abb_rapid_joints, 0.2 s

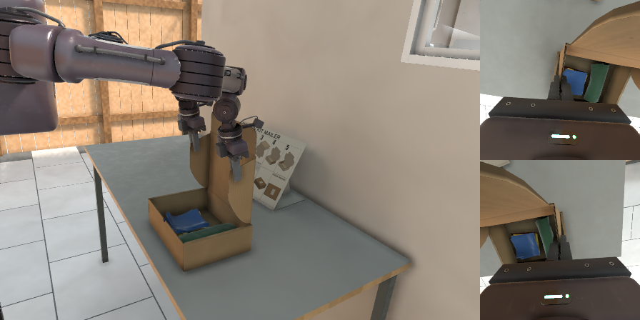R joints 85 30 -95 81 -75 -13 146, 579 -144 1070, 19 -2 -98, -10 -100 0, 3. L joints 84 29 -94 80 -76 -13 146, 581 140 1071, 20 2 -98, 10 -100 0, 3. Torso joints 918. Base. Camera 76 -923 1461, 52 78 -34, 85 -53 6
T_ROB_R: MoveAbsJ [85.0,29.8,-95.2,80.9,-75.2,-12.6,145.7], vmax, fine, tool0;
T_ROB_R: g_MoveTo 2.6;
T_ROB_L: MoveAbsJ [84.4,29.2,-94.0,80.3,-75.9,-13.3,145.7], vmax, fine, tool0;
T_ROB_L: g_MoveTo 2.6;
Set_torso [918.1];
Set_base [0.0,0.0,0.0];

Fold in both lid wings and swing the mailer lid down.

T_ROB_R: MoveAbsJ [84.5,31.3,-95.2,84.2,-74.2,-15.2,148.2], vmax, fine, tool0;
T_ROB_R: g_MoveTo 3.1;
T_ROB_L: MoveAbsJ [83.9,30.8,-94.0,83.8,-75.0,-16.0,148.3], vmax, fine, tool0;
T_ROB_L: g_MoveTo 3.2;
